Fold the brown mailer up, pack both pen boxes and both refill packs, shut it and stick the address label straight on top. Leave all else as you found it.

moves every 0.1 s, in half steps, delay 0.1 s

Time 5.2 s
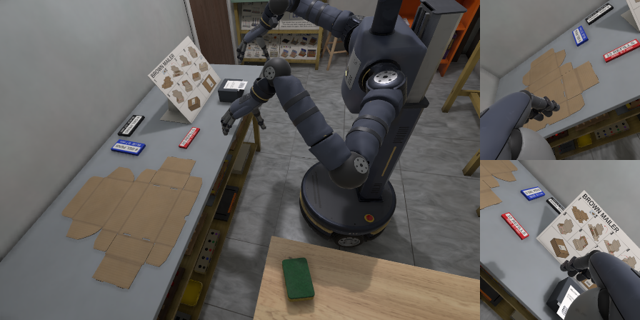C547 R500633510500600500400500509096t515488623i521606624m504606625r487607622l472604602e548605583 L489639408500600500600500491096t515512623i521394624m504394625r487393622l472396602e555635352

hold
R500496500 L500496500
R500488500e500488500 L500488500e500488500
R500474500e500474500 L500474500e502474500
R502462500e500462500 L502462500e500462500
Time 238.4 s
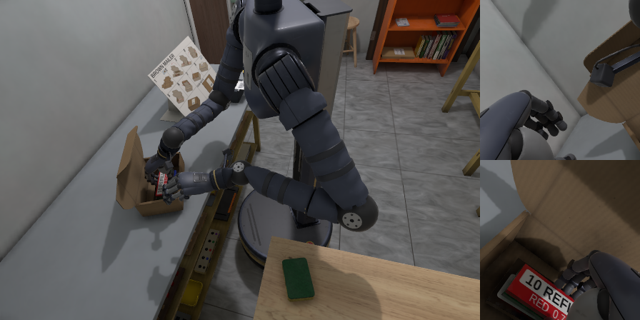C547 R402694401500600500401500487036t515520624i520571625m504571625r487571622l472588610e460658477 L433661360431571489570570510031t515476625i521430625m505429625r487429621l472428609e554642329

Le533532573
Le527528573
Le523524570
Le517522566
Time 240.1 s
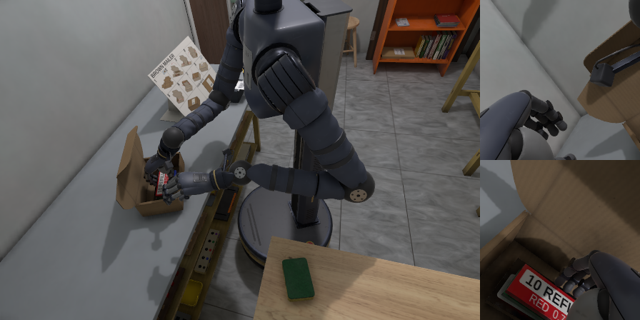C547 R402694401500600500401500487052t515513624i520580625m504580625r487581622l472593608e460658477 L433661360431571489570570510031t515476625i521430625m505429625r487429621l472428609e562650351

Rl500498501
R500498500l500496501 L494498498504502498500
Rl500495502 L478494494516504494500
R502484502l500497501 L462490489528506489500
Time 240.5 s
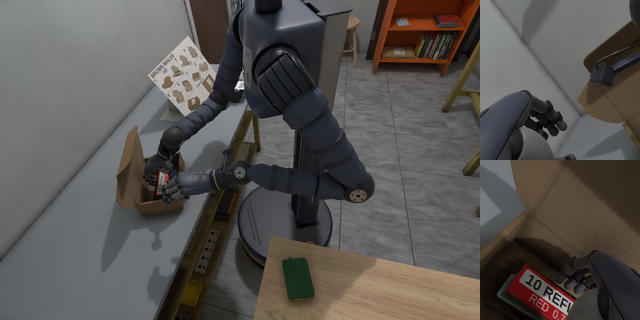C547 R402694402500600500401500487056t515511624i520582625m504582625r487583622l472592608e460658477 L432661360431571490571570511031t515476625i521430625m505429625r487429621l472428609e561650350

R504446506l500497500 L454490485532508485500
R506420522e482492514 L454490485532508485500
R505428558e487498544 L456488487532508487500
R504452592496500500500l500498500e501504574 L458486487532508487500
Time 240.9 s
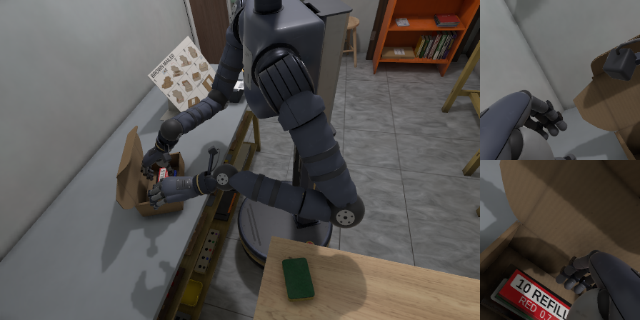C547 R402684404500600500401500487056t515511624i520582625m504582625r487583622l472587609e459657479 L423659358438578510578559521031t515476625i521430625m505429625r487429621l472428609e547647330

R502470610490502498500e508502604 L458486487532508487500
R502478614484504498500e518498618 L456488487532508487500
R502478614478504498500 L454490487532508487500
R500478614472504497500i501500500 L456490487532508487500
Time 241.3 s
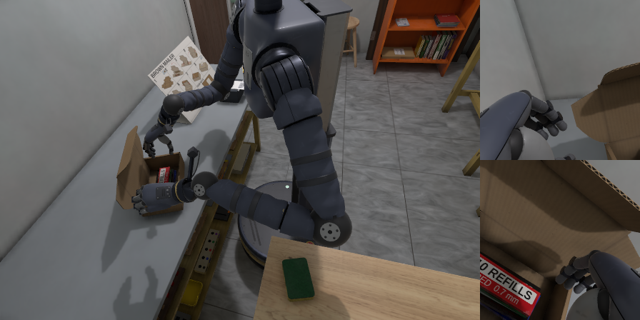C547 R403675428500600491401499489056t515511624i520582625m504582625r487583622l472585609e463658506 L413657356449578536586542530031t515476625i521430625m505429625r487429621l472428609e531636313

R490472612466504497500 L456490487532506485500
R478464602458506497500 L456490487530506485500
R459458573450508497500 L456490487532508487500
R439452543444510499500 L456492485532508487500
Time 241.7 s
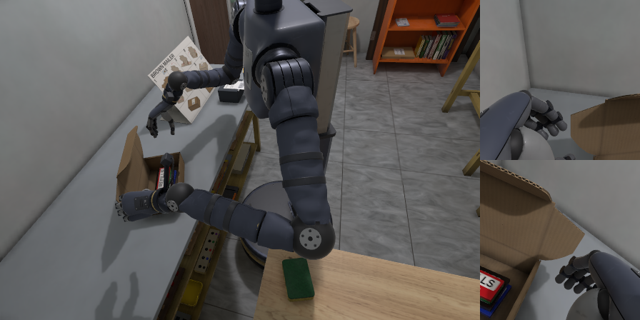C547 R400668450501593463400498493056t515511624i521582625m504582625r487583622l472585609e474653528 L404654354460572556591525533031t515476625i521430625m505429625r487429621l472428609e519626305

R428450519442510499500 L454494481532506487500
R426450507440510497500 L454494483532506487500
R424452501440510497500 L456492485532506487500
R434458499448510499500 L462492491530506489500
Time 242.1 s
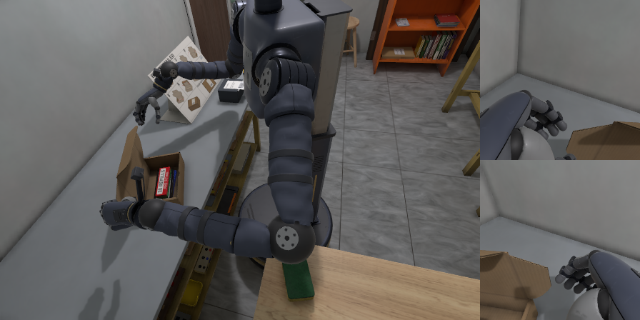C547 R386657452499572431400499500056t515511624i521582625m504582625r487583622l472585609e474652529 L395653351469562572594510532031t515476625i521430625m505429625r487429621l472428609e510622303

R462476499470506499500 L478494496518504494500
R490492498490502500500
hold
hold
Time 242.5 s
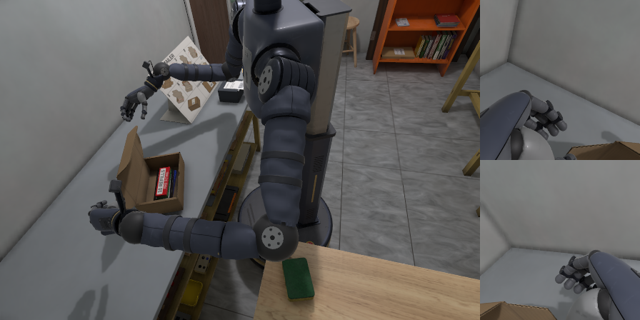C547 R377651452496553415400500505056t515511624i521582625m504582625r487583622l472585609e471653525 L390651350474553581595500530031t515476625i521430625m505429625r487429621l472428609e505625305

hold
hold
R500502500
R502502500
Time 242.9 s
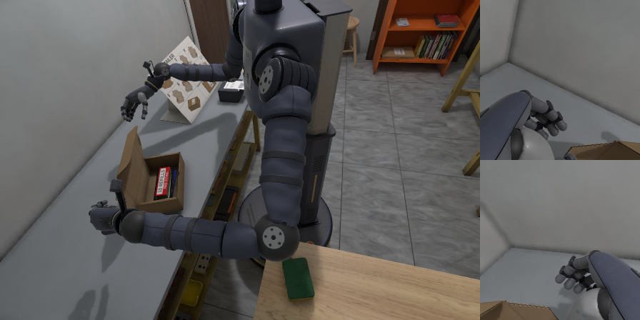C547 R377651451496553415400500505056t515511624i521582625m504582625r487583622l472585609e472653525 L390651350474553581595500530031t515476625i521430625m505429625r487429621l472428609e505625305

hold
hold
hold
R498512482t500506500i500494500m500494500r501494500l500493500 L496510518
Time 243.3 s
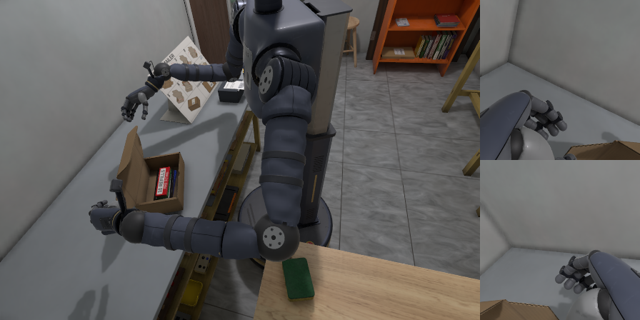C547 R377651451496553415400500505056t515511624i521582625m504582625r487583622l472585609e472653525 L390651350474553581595500530031t515476625i521430625m505429625r487429621l472428609e505625305

R499522464t500512500i500488500m500488500r501488500l500487500 L489522534
R499526456t500512500r500488500 L487526542
R499526458t500505500i499498500m500499500r500494500l500495500 L487526540
R499526458i500498500m500498500r500497500l500498500 L487526542
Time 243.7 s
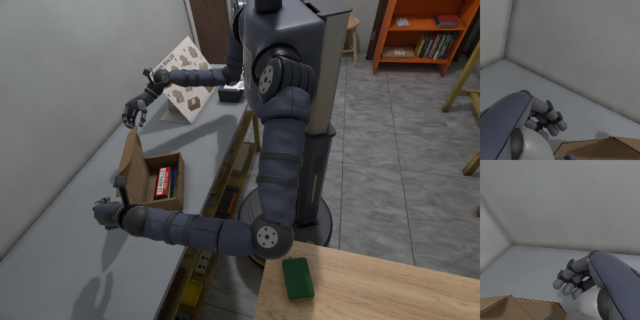C547 R377656443496553415400500505034t515522624i521571625m504572625r487571622l472573609e471656519 L388657358474553581595500530031t515476625i521430625m505429625r487429621l472428609e502629308

R501524462t500503499i500497500r500499500 L489522538
R500514478t501512497i500492499m501495499 L494514524
R500504492t500503500i500499500m500499500
Rt500498501
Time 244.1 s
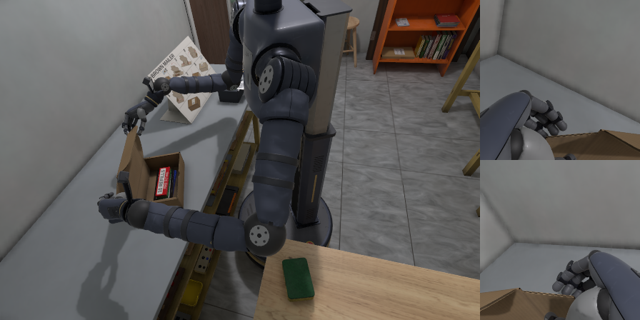C547 R377660438496553415400500505024t516529623i521567625m504569625r488570622l472572609e471658515 L386660364474553581595500530031t515476625i521430625m505429625r487429621l472428609e499632311

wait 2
R500500500i500501500
hold
R500498502
hold
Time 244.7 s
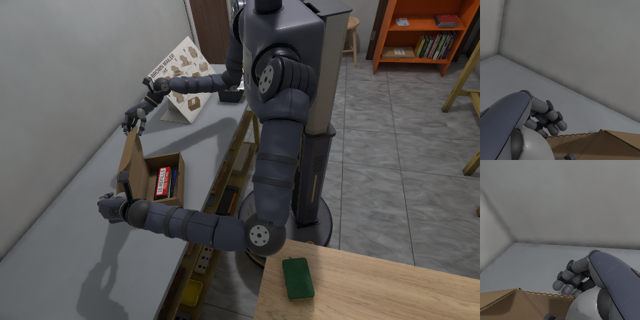C547 R377660438496553415400500505031t515524624i521570625m504570625r488570622l472572609e471658515 L386660364474553581595500530031t515476625i521430625m505429625r487429621l472428609e499631311

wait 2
Rt500505500i500495500m500495500r500495500l500495500 Lt500494500i500505500m499505500r500504500l500505500
hold
R500500500t500505500i500495500m500495500r500494500l500495500 Lt500494500i500505500m500505500r500504500l500505500
Rt500504500i500495500m500495500r500494500l500495500 Lt500495500i500506500m500505500r500504500l500505500
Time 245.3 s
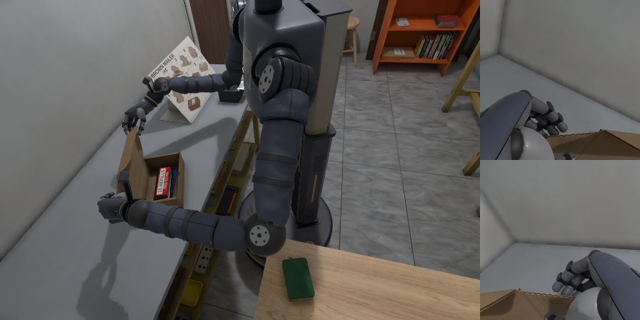C547 R377660438496553415400500505022t515528624i521566625m504566625r488566622l472568609e471658515 L386660364474553581595500530022t515471625i521434625m504434625r487433621l472432609e499631311

Rt500504500i500495500m500495500r500494500l500495500 Lt500495500i500505500m500505500r500504500l500505500
Rt500504500i500495500m500495500r500494500l500495500 Lt500495500i500506500m500505500r500504500l500505500
Rt500504500i500495500m500495500r500494500l500495500 Lt500495500i500506500m500505500r500504500l500505500
Rt500504500i500495500m500495500r500494500l500495500 Lt500494500i500506500m500505500r500504500l501505500
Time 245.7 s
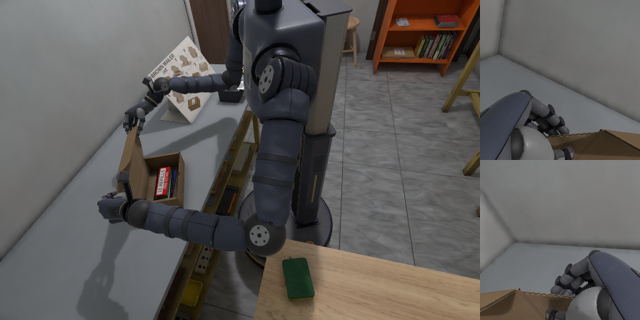C547 R377660438496553415400500505012t515533624i521560625m504560625r487559622l472562609e471658515 L386660364474553581595500530010t515465625i521441626m504440625r487437621l472438609e499631311

Rt500505500i500495500m500495500r500499499l500495500 Lt500494500i500506500m500505500r500504500l501505500
Rt499505500i500495500m500495500l500495500 Lt500494500i500506500m500506500r500505500l500505500
Rt499505500i500495500m500495500l500495500 Lt500498499m500503499r500505500l500505500
Rt500501500i500498500m500499500l501495500 Lt501492497i500504498m500501499r500510500l500505500
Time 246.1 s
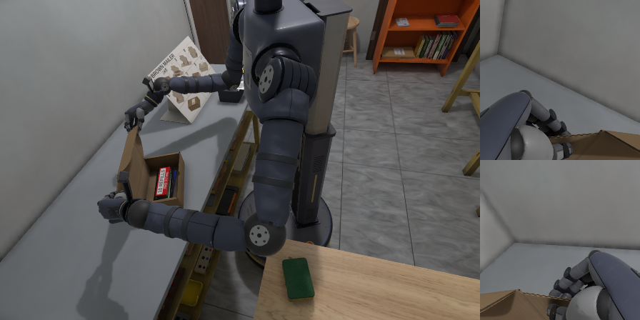C547 R377660438496553415400500505001t515538625i521554626m504555626r487557621l472555609e471658515 L386660363474553581595500530001t515461626i521447626m504445626r487442622l472445609e499631311

Rt501506497i499497498m501498498l501496500 Lt501486495i500505497m500502498r500501500
Rt502512495i499495497m501497497 Lt502481493i500506497r501502499
Rt501514494i499494497m501495497r500499500 Lm500503498r501503499
Rt501513496 Li499508497r501503499l500501500
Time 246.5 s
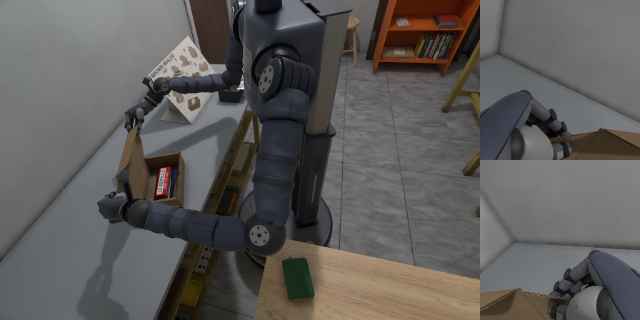C547 R377660438496553415400500505000t515539624i521553625m504554625r487557621l473551609e471658515 L386660364474553581595500530000t515460625i521447626m504445625r487444622l472449609e499632311

Rt501511496i500493497m500495498 Lt501484494m501504498
Lr500504498
Rr500499500
Rt501512496
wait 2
Rr500498499
hold
R506500500500508500500 L504502500500492498500
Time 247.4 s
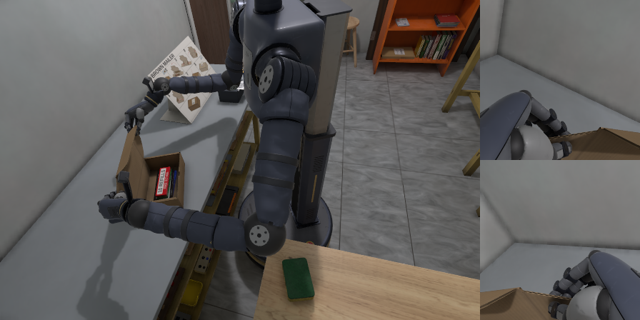C547 R377660438496553415400500505000t515540624i521553625m504554625r487556621l473551609e471658515 L386660364474553581595500530000t515460625i521447626m504445625r487444622l472450609e499632311

R514500498500520500500 L512502504500480498500
R520500498500528500500 L520500506500472500500e538536519
R522500496500532500500 L522500508500470500500e547572549
R526502492500538500500e561528435 L524502514500462500500e551596579
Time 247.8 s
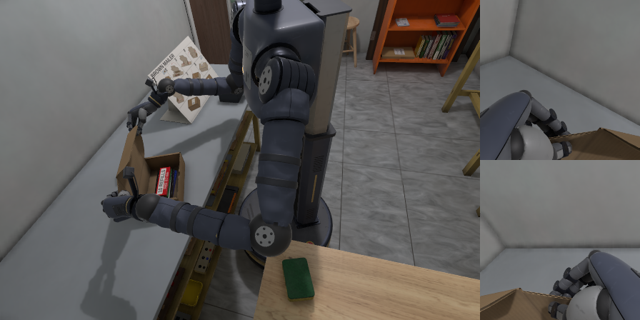C547 R379660438485553417401500517000t515540624i521553625m504554625r487556621l473551609e477662510 L388660364465553577591500541000t515460625i521447626m504445625r487444622l472450609e504634312

R532502487500546498500e565524429 L526502522500454500500e550606607
R538504479498548498500e570518419 L531504531502450500500t502485495r501505498
R543506469498546500500e568512415 L533506541502452500500
R545508459500542500500e564504413 L531508551502458500500i499510496m500504499
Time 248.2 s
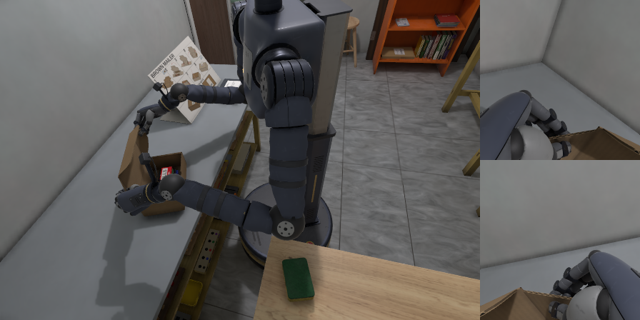C547 R384660437460553426412500548000t515541624i521554625m504555625r487556621l473551609e491667495 L393660367442553562574501568000t515459624i521446626m504445625r487445622l472450609e514655332

R541512453500538500500t502510496e558498413 L527512555502462498500e523550642
R537516457500530498500e545494437 L525518550500470498500e524530610
R539524471e530496489 L531526539500486498500e533512559
R540534483500498496500e517500534 L533536529500500496500e540500517
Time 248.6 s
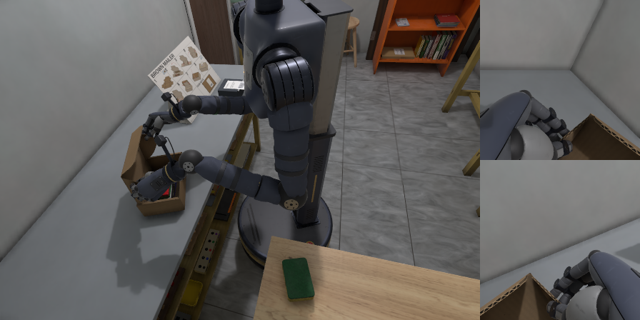C547 R392661431439553441430499571001t517540624i522557626m504554625r487555621l473551609e504667479 L399661374426553542550501586000t517458625i521442627m504445626r488449620l472450609e521666359

R538542489502490496500t498511496i499489497m500496498e507502560 L534544523500510494500t499487495m500504498r500499500
R536546491502484494500e499500572 L532548519500516492500
R532550491502482492500e491498578 L528552517500518492500
R526552490504478492500e483496578 L522554516498522490500
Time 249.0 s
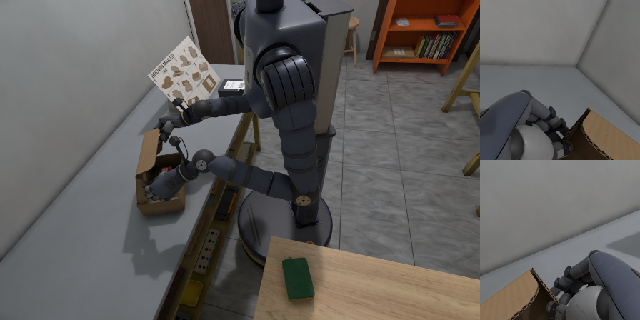C547 R401667431441554440428498570004t517539624i522560627m504555626r487555621l473551609e507667490 L408667376427554542551502586003t516459625i522439627m504443626r488448620l472450609e530665359

R520556492508472490500e475492574 L516556516494530486500
R514554490516464484500e461490567 L512554514490536482500
R510552488528458479500e435488563 L508554512480540474500
R506542488530462479500i499481494m501498499 L504544512477538472500m500502499
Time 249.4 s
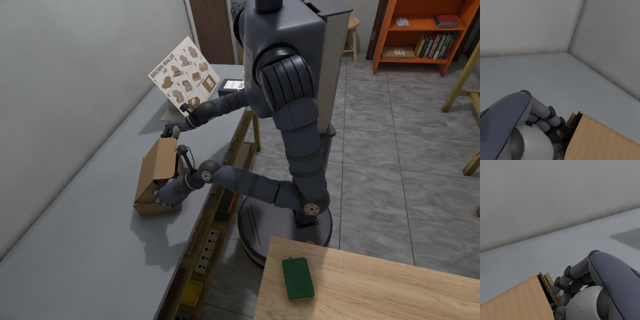C547 R406677432454562436418498557008t516536625i522564628m504554625r487555621l473551609e503665505 L413677377440562550565502576007t517462625i521435628m504444625r488448620l472450609e534661347

R504526490518476486500t498513496m500499500 L500526510486524482500t498485495m500502499
hold
R504506490500492496500 L502504510502508496500
R504504490
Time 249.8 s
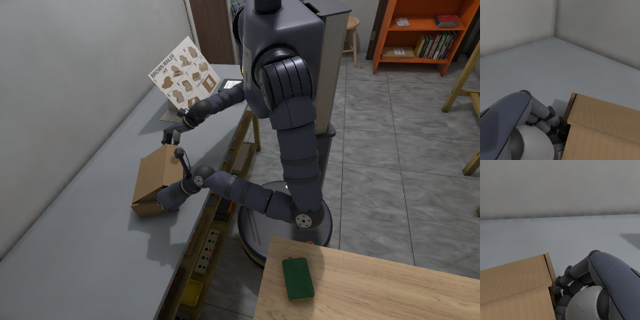C547 R407683431469574441411498545009t518534626i521566628m504551624r487555621l473551609e495664510 L414683377455574550575502566007t519464626i521434628m504448624r488448620l472450609e528657337

Rt495515495 Lt495483494
Rt497509497i500488497 L500502510500506498500t497490497i500514497
Rt499502500i500498500 Lt499498500i500502500
Rt500499500i500501500m500501500r500501500l500501500 Lt500501500i500499500m500499500r500499500l500499500
